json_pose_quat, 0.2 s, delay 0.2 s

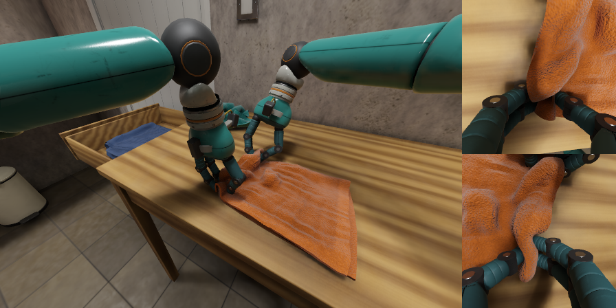R 536 -59 828, -25 38 -89, 46 86 24, 4, tips 0 -22 143, 12 -1 146, -12 0 145. L 437 22 819, 7 -11 -99, -60 -80 5, 14, tips 0 26 145, 12 -3 148, -12 -7 147. Base. Head 0 34. Camera 196 0 1060, 83 0 -56, 0 -100 0
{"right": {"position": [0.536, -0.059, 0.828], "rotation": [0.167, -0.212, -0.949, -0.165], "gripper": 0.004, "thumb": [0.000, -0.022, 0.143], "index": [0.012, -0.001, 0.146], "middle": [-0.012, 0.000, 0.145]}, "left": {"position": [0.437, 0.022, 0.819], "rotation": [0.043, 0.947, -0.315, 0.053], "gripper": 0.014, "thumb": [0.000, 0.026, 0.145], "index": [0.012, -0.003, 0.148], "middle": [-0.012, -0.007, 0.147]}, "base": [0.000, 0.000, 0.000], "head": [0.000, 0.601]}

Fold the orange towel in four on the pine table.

{"right": {"gripper": 0.000, "thumb": [0.000, 0.000, 0.134], "index": [0.012, -0.020, 0.134], "middle": [-0.012, -0.017, 0.135]}, "left": {"position": [0.437, 0.022, 0.816], "rotation": [0.041, 0.947, -0.314, 0.052], "gripper": 0.000, "thumb": [0.000, 0.015, 0.142], "index": [0.012, 0.008, 0.143], "middle": [-0.012, 0.003, 0.143]}}
